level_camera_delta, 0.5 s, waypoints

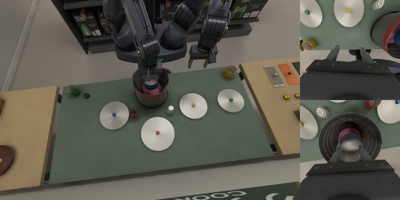R -23 643 403, -1 100 0, -100 -1 -1, 55. L 218 595 448, 0 100 0, -100 0 -1, 68. Base. Camera 831, -4 92 40, 100 4 0

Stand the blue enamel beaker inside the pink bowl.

R500583500500500500503 L500500500 B500500500
